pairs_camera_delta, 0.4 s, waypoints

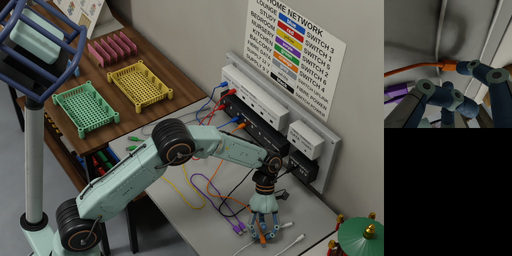R 227 343 1705, -2 96 29, 4 29 -96, 31, tips 0 29 103, 19 11 146, -19 10 146. Base. Camera 1465, 1 -72 -70

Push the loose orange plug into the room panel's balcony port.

position x=+1 y=+12 z=+15 rotation rx=+0.5 ry=+2.8 rz=+0.7 grip=-1 thumb thumb_x=+0 thumb_y=+0 thumb_z=+0 index index_x=+0 index_y=+0 index_z=+0 middle middle_x=+0 middle_y=-1 middle_z=+0 | base forward=+0 left=+0 turn_left=+0.0
